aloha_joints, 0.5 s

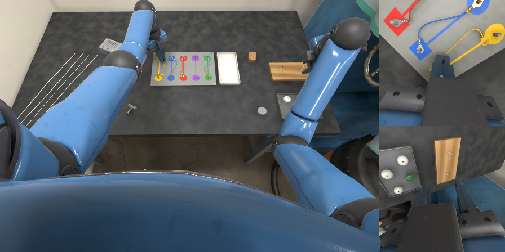R joints 11 31 108 0 -111 -120, 628 -321 186, 45 -9 -89, 85 34 40, 50. L joints 7 57 30 10 -92 -135, 702 251 27, -6 -18 -98, -79 61 -6, 3. Torso joints 580. Camera 89 10 702, 39 7 -92, 17 -98 0
[0.118, 0.996, 0.529, 0.169, -1.606, -2.354, 0.03, 0.189, 0.535, 1.882, -0.003, -1.937, -2.087, 0.54, 0.580]

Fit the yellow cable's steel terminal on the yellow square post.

[0.118, 0.995, 0.527, 0.169, -1.602, -2.355, 0.21, 0.188, 0.536, 1.881, -0.003, -1.937, -2.087, 0.54, 0.580]
